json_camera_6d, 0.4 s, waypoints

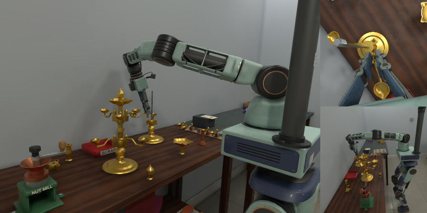R -68 19 1212, 26 91 33, 42 20 -89, 11. Base. Camera 413, 3 -98 -18
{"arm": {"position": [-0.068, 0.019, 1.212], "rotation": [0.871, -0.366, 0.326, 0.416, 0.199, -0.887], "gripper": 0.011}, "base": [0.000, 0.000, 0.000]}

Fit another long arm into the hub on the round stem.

{"arm": {"position": [-0.071, 0.031, 1.231], "rotation": [0.866, -0.369, 0.337, 0.428, 0.198, -0.882], "gripper": 0.000}, "base": [0.000, 0.000, 0.000]}
